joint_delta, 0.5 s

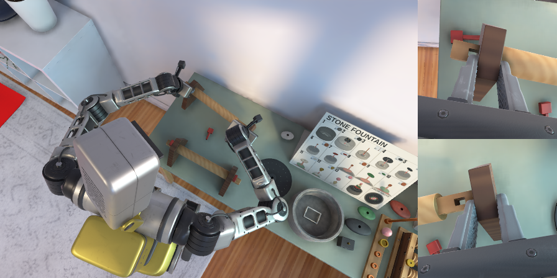R joints 43 45 -44 116 -147 98 64, 496 -248 138, 51 -17 -84, -32 -95 0, 24. L joints 65 22 -63 85 -133 75 37, 594 55 138, 50 -21 -84, -31 -95 5, 24. Torso joints 378. Base. Camera 47 -218 1141, 33 10 -94, 36 -93 3

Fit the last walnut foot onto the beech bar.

R533493458492506499526490 L499491498505495502514477 B500500500
